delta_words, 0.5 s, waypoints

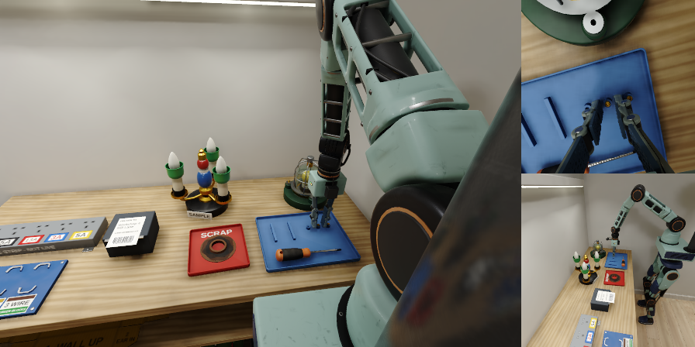R 206 545 615, 0 100 0, 99 0 15, 22. Base. Camera 580, 1 51 86, 100 -2 0

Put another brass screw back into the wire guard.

R right 0 close 22 B500500500
